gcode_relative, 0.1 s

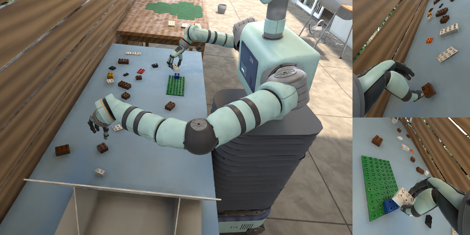R 346 -425 813, 1 0 -100, 91 43 0, 26, tips 13 20 104, 18 58 105, 4 59 105. L 662 134 828, 0 0 -100, -71 70 0, 40, tips 13 -13 104, 18 -66 105, 3 -66 105. Base. Camera 485 764 1448, -11 -75 -65, -99 8 9

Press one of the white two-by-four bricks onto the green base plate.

T1 G91 G1 X-0.5 Y4.6 Z-0.3 A0.2 B0.0 C4.0 S11.1
T2 G91 G1 X0.0 Y0.0 Z0.0 A0.0 B0.0 C0.0 S40.3
